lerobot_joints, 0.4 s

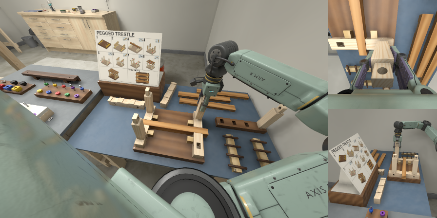R joints 51 109 -77 114 -68 93 -46, 645 72 179, 0 0 -100, 93 36 0, 39. Torso joints 608. Base. Head 31 49. Camera 223 41 575, 56 34 -75, 52 -85 0
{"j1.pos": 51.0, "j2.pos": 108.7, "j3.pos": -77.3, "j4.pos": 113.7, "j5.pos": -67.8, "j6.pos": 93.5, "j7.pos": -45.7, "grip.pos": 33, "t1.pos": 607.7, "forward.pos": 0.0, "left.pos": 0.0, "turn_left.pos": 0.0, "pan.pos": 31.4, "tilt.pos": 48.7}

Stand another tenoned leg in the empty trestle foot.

{"j1.pos": 50.9, "j2.pos": 108.0, "j3.pos": -78.2, "j4.pos": 114.2, "j5.pos": -68.7, "j6.pos": 92.8, "j7.pos": -45.5, "grip.pos": 24, "t1.pos": 607.7, "forward.pos": -0.1, "left.pos": 0.1, "turn_left.pos": 0.0, "pan.pos": 31.3, "tilt.pos": 48.7}
